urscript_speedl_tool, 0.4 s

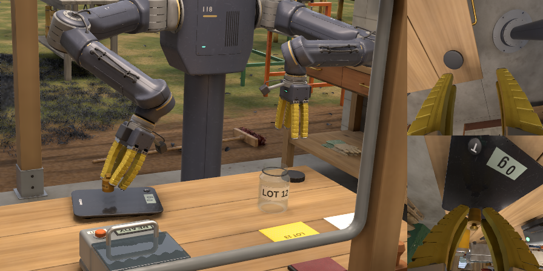R -202 629 1605, -41 87 -27, 55 0 -84, 26. L 284 575 1934, 0 100 0, -33 0 94, 84. Camera 693, 1 29 96, 100 -4 0

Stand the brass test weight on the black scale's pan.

speedl(in_tool([0.026, 0.002, 0.049, -0.01, -0.03, -0.02]), a=5) # right
rq_move(223) # right
speedl(in_tool([0.000, 0.000, 0.000, 0.00, 0.00, 0.00]), a=5) # left
rq_move(61) # left
